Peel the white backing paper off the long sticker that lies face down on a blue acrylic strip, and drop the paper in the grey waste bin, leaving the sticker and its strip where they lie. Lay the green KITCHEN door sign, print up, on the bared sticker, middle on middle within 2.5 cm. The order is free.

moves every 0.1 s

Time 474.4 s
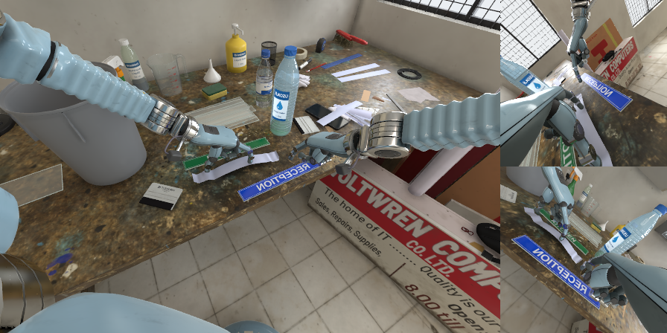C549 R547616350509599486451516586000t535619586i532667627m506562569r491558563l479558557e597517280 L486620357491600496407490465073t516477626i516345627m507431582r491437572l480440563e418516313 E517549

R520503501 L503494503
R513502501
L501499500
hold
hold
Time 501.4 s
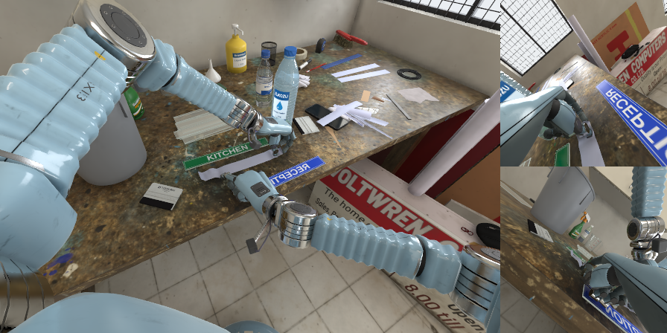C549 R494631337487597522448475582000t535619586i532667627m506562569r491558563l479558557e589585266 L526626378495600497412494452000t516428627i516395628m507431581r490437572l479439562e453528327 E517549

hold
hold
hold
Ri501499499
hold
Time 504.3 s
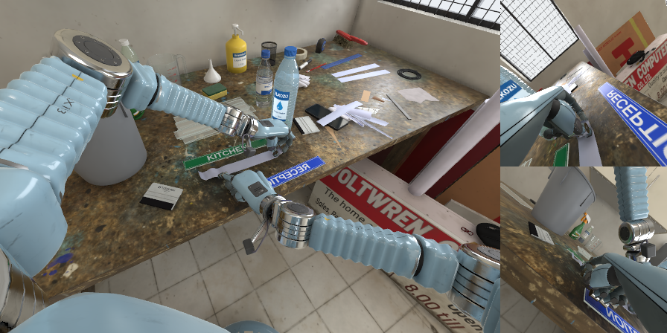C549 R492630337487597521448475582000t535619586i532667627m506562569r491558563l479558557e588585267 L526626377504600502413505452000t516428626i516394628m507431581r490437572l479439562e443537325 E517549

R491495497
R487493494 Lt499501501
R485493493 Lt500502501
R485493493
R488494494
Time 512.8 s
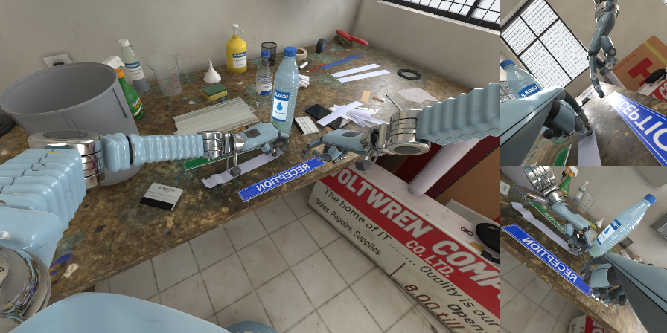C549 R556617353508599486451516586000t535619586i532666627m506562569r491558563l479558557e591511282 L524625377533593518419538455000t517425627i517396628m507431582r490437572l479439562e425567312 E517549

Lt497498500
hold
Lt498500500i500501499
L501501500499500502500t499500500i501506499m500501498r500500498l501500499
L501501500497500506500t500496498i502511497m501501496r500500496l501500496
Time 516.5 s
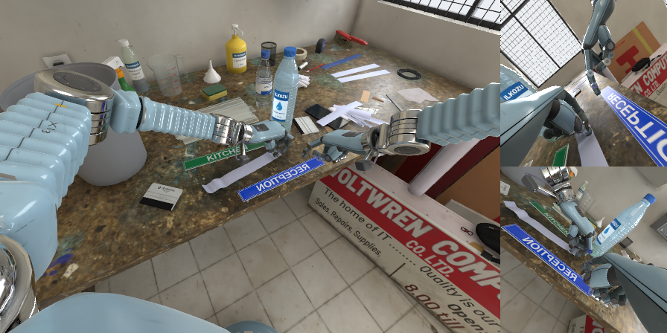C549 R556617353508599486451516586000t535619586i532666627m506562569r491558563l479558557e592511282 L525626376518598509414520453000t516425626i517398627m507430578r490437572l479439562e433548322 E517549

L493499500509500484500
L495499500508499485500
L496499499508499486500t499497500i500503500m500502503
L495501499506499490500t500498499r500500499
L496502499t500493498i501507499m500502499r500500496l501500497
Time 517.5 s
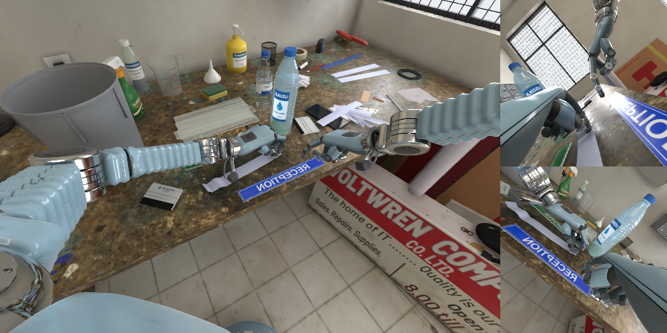C549 R556617353508599486451516586000t535619586i532666627m506562569r491558563l479558557e592511282 L523626376539590521421544457000t518419626i518404627m506428577r491438569l479439559e423573308 E517549

Lt499501501l501500505
Lr499499502
Lt498501500
Lr500500501
Lt497499499m501502501
hold
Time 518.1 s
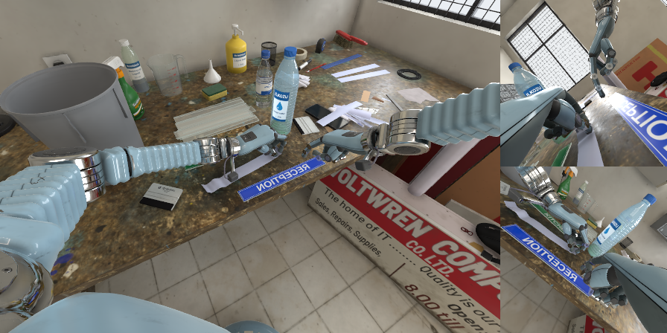C549 R556617353508599486451516586000t535619586i532666627m506562569r491558563l479558557e591511283 L523626376539590521421544457000t518421626i518401627m507429580r491437572l480439563e423573308 E517549

hold
Lt496499499
L501500499499501502500
L501500498496501507500t495499499
L501500498493500512500t496500500
L502501499492500514500t497500500
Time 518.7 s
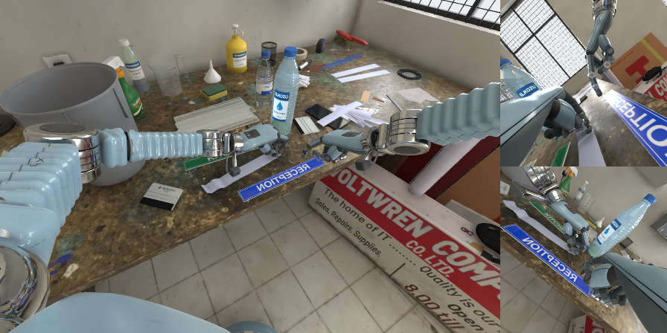C549 R556617353508599486451516586000t535619586i532666627m506562569r491558563l479558557e592511282 L523626375528595514417531454000t518421626i518401627m507429580r491437572l480439563e424565313 E517549

L502501500492500514500
L502501500492500514500t497499500
L502501500492500515500
L502501501492501515500
L502501501493501515500
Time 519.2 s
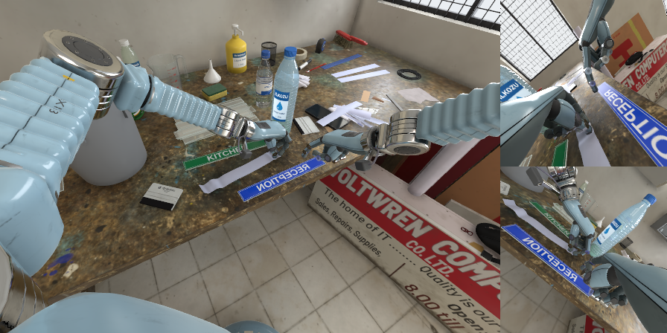C549 R556617353508599486451516586000t535619586i532666627m506562569r491558563l479558557e591511282 L523627375502600500412502452000t517422627i518401627m507429580r491437572l480439563e440537325 E517549

L502500501493500514500t496498499
L501498502495499511500t497498499i499500500
L500498501498500506500t498499499
L499500500
Lt499499500
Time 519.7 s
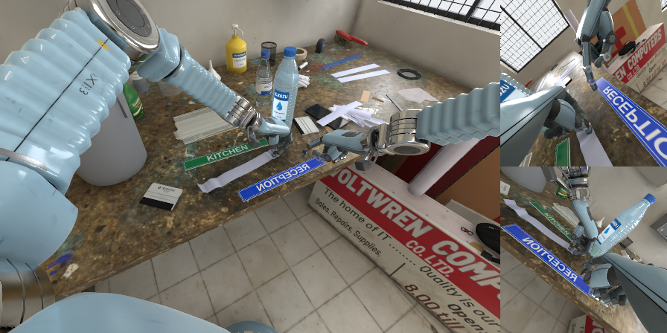C549 R556617353508599486451516586000t535619586i532666627m506562569r491558563l479558557e591511282 L523626376490599494413488452000t518422626i517401627m507429580r491437572l480439563e456524326 E517549

Lt498499500
hold
Lm500502501
hold
Lt498501499i500497500
L499500499
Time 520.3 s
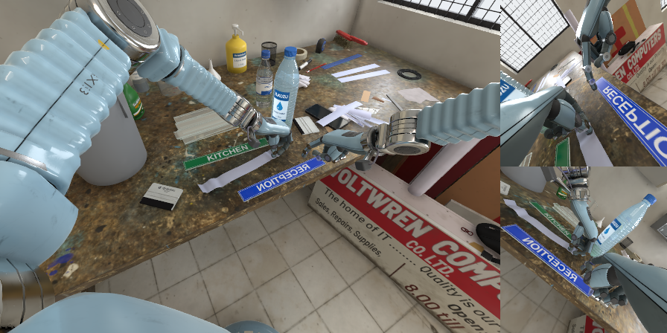C549 R556617353508599486451516586000t535619586i532666627m506562569r491558563l479558557e591511282 L523626376490599494413488452000t518423627i517400627m507430580r491437572l480439563e456524326 E517549

L498500498i499496500
L497499498t498503500i499497500
L497499498t498506500i499495500
L498500499t497507501
L498500499i499497500
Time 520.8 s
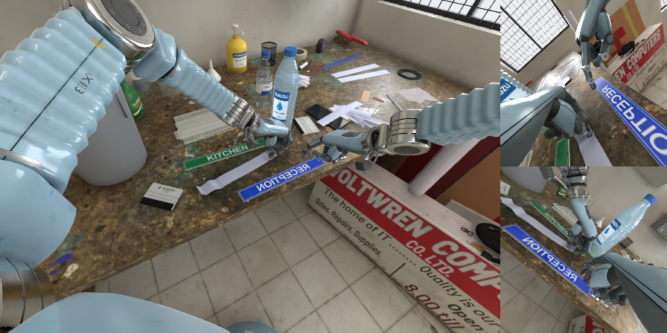C549 R556617353508599486451516586000t535619586i532666627m506562569r491558563l479558557e591511282 L522626375490599494413488453000t516429627i516394627m507431581r491437572l480439563e455524326 E517549

Lt499501500i499500500
Li500501500
hold
Lt500499500
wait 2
L499500499502498495500
L498499499505496490500
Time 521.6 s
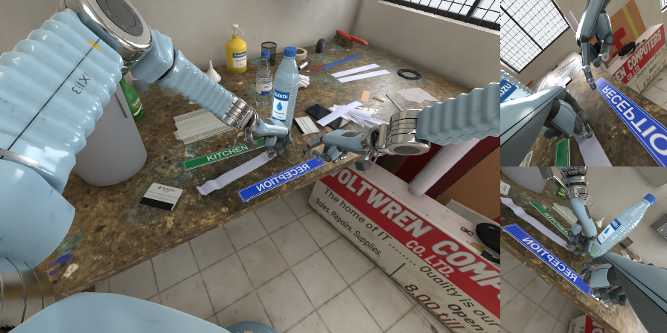C549 R556617353508599486451516586000t535619586i532666627m506562569r491558563l479558557e591511282 L522626375490599495413489452000t516429627i516394627m507431581r491437572l480439563e451526326 E517549

L495498499507495488500
L495497499508495487500
L496498499508495487500
L496499500508496488500
L496499500508496488500
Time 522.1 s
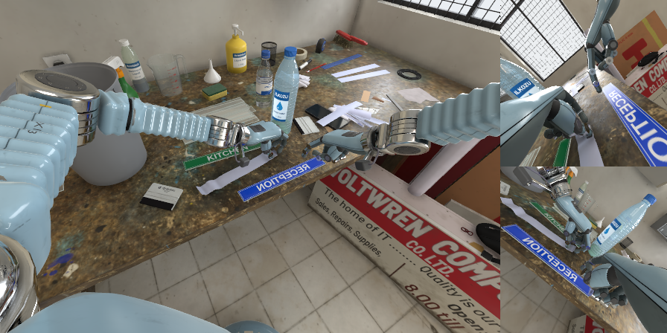C549 R556617353508599486451516586000t535619586i532666627m506562569r491558563l479558557e591511282 L521625375514599509418516445000t516429627i516394627m507431581r491437572l480439563e427550319 E517549

L496499499508495488500
L496500499507496490500
L496501499505498493500t500497500
L498501499503500496500t500494499i500503500m500500499r500500498l500500499
L499501499t500497499m500500501r500500499
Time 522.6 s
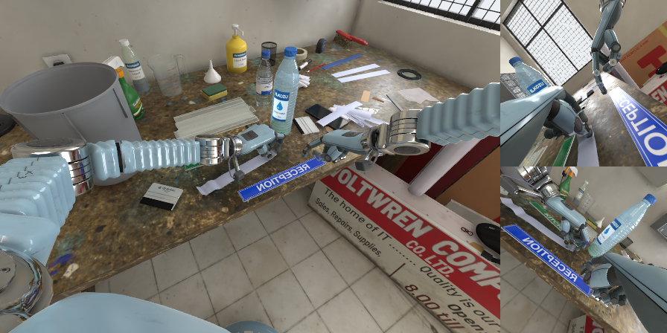C549 R556617353508599486451516586000t535619586i532666627m506562569r491558563l479558557e591511282 L520625375527594520425534444000t516427627i516394627m507430581r491437572l480439563e420569308 E517549

Lt500496499m500501500
L500501498t499500500m500501501l501500501
Li500501500
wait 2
L500501500t500499499
L500502500
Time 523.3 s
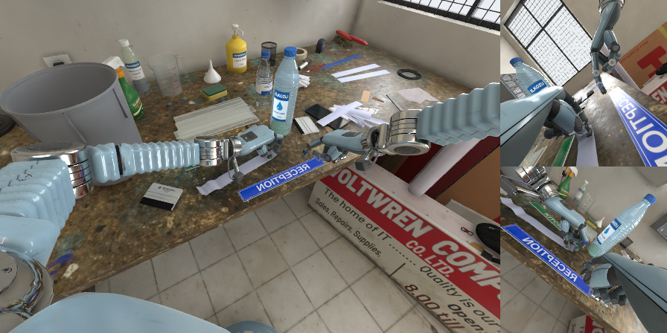C549 R556617353508599486451516586000t535619586i532666627m506562569r491558563l479558557e592511282 L520626375528594520425534444000t516427627i516395628m507430581r491437571l480439563e420570307 E517549

L501502500498500502500t500498499
L502502500496500505500
L503502501495500507500
L502502501495500507500t500499501
L501502500496500507500t500498500i501504499m500501500l500500499
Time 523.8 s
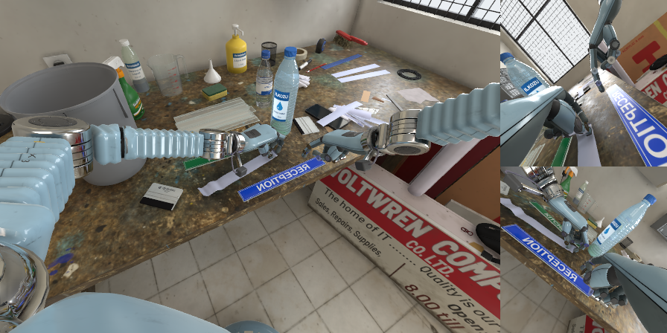C549 R556617354508599486451516586000t535619586i532666627m506562569r491558563l479558557e592511283 L520626375520597514422524442000t517425626i516395628m507430581r491437571l480439563e423560314 E517549

L500503500496500506500t500496498i501507498m500501496r499500496l501500497
L500503499495500506500t500494498i501509498l501500496
L500503500496500506500t499497499i500505499m500501496r500500496l501500496
L501502501497500504500i500502500m500501496r500500496l501500497
L500502501498500502500i500500501m500501496r500500496l501500497
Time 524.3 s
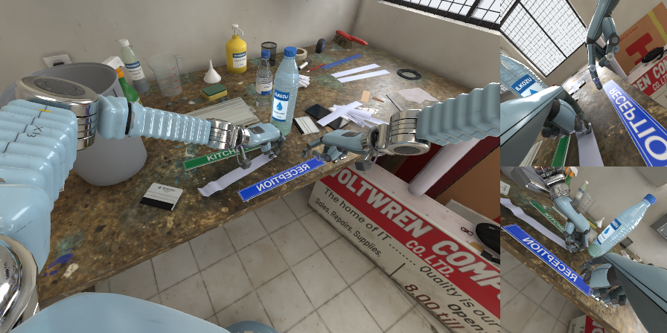C549 R556617353508599486451516586000t535619586i532666627m506562569r491558563l479558557e591511283 L520627375510599507420512441000t517422625i517401626m507429578r491437566l480439558e428549320 E517549

L499501500499500501500t500500501m500501496r499500496l501500497
L499501500t499500501i499499501m500501496r499499497l500499498
Lm500502498r499499500l501500500
Lm500503499r500499502l501500502
Li500501500m500504501r500500503l501501503
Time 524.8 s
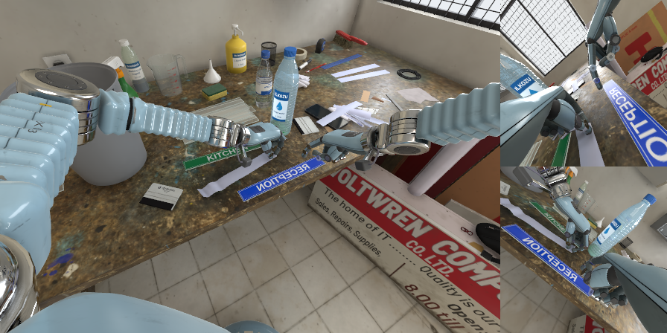C549 R556617354508599486451516586000t535619586i532666627m506562569r491558563l479558557e591511283 L520627375509599506420511441000t517422626i517400627m507428575r490437564l479439556e429547320 E517549

Lt499497498i500504499m500504500
Lt499494497i501507498m500503498r500499498l501500499
L500502499502500498500t499493497i501507498m500501496r500500496l501500497
L500500499504500495500t499496499i500504499
L498499499504500495500t499498500i500500501m501501496r499500496l500500497
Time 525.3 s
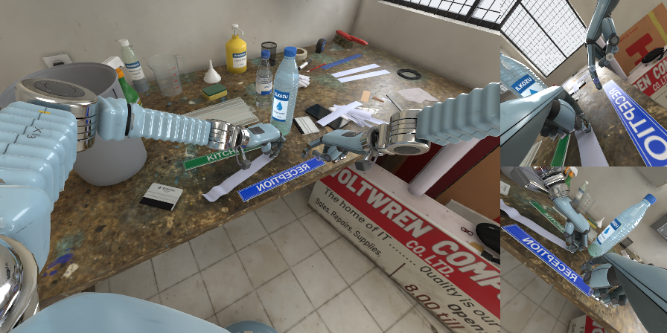C549 R556617353508599486451516586000t535619586i532666627m506562569r491558563l479558557e591511283 L520627375512599508421514441000t517419625i518404626m507429574r491438563l479439555e427551318 E517549

L498499500503500496500t499503502i499495502l500499497
Lt499502501m500503499r499499502l501500501
L500500500501500499500t499501500i500499500m500504503r500499505l501501505
Lt499495498i501505499m500504502l501501504
Lt499496499i500504499m500504500r500499501l501500501
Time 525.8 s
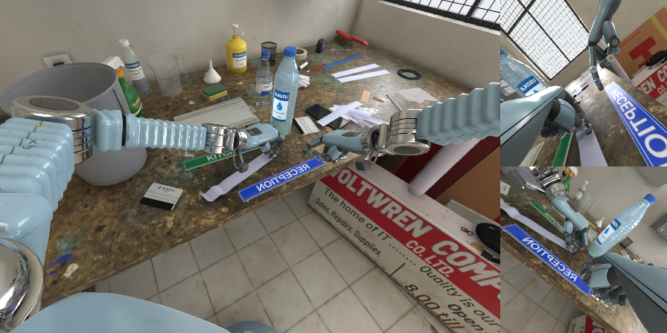C549 R556617353508599486451516586000t535619586i532666627m506562569r491558563l479558557e591511282 L520626375515598511421519441000t518422627i517400627m507429574r491437565l479439557e424555316 E517549

Lt499494498i500505499r500500498l501499498
Lt499494498i500505499m501502498r500500496l501499497
Lt499495498i501503499m501502497l501500497
Lt498497499i500501500r499499497l500500497
Ll501500499
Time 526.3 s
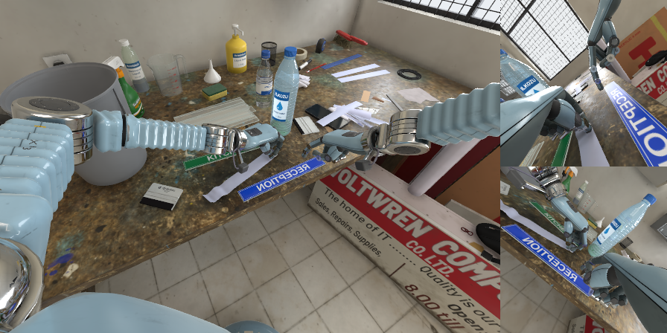C549 R556617353508599486451516586000t535619586i532666627m506562569r491558563l479558557e592511282 L520627375515598511421519441000t518420626i518404626m507428573r490437561l479438554e424555316 E517549

Lt498498500i499499501m500503499r499499500l501500501
L500500499502500497500m500504500r500500503l501500502
L499500499503500495500m500505502r500500504l501501503
Lt499497499m500505503r500500504l501501503
L499500499501500499500t498498499m500505504r500500504l501501503
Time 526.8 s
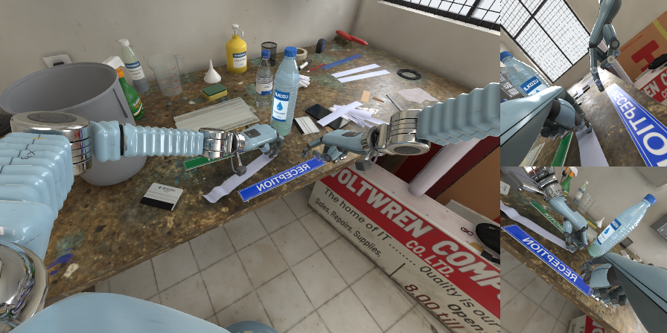C549 R556617353508599486451516586000t535619586i532666627m506562569r491558563l479558557e592511282 L520626375520597514422524442000t518421626i518403627m507428574r491437565l479439557e422560314 E517549

L500500500l501500503
Lm501504504r500500503
Lm501503505l501500502
hold
Li500499500r500500501
Lm500503505
hold
L502501499498500502500i500501500r500500501
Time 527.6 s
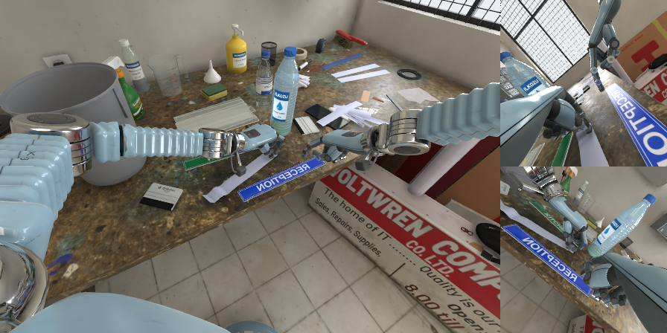C549 R556617353508599486451516586000t535619586i532666627m506562569r491558563l479558557e591511282 L520626375519597514422524442000t518421626i518402627m507429575r491437569l479440561e422560313 E517549

L502501500496500505500
L501501501497500505500l501500501
hold
hold
hold
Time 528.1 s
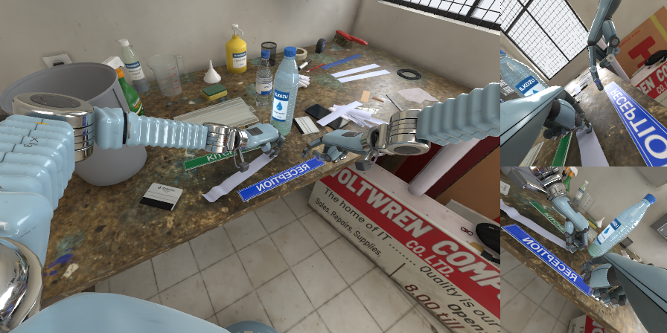C549 R556617353508599486451516586000t535619586i532666627m506562569r491558563l479558557e592511283 L520627375514598511421518441000t518421626i518402627m506429576r491437570l480440562e425554317 E517549

hold
L501501500497500504500
L502501500494500507500
L501501501496500506500t498499500
hold
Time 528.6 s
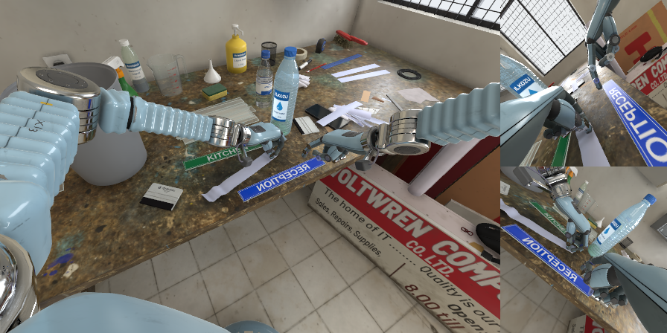C549 R556617353508599486451516586000t535619586i532666627m506562569r491558563l479558557e591511282 L520627375508600505420509441000t518421626i518403627m506429576r491437570l480440562e429546321 E517549

hold
hold
L500501500
hold
hold
L501501500499500500500
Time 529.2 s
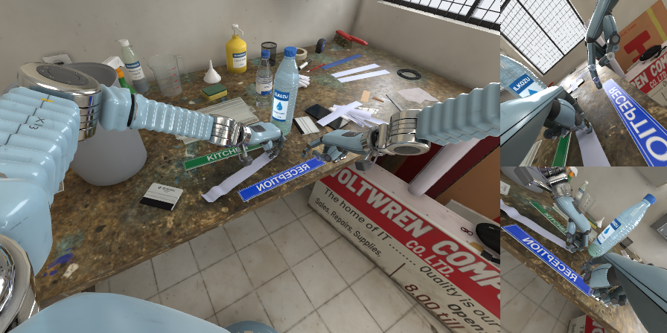C549 R556617353508599486451516586000t535619586i532666627m506562569r491558563l479558557e591511283 L520627375507600505420509441000t519421627i518402627m506429576r491437570l480440562e430546321 E517549

L502502500497500503500
L502502500495500507500
hold
L500501500499500502500
hold
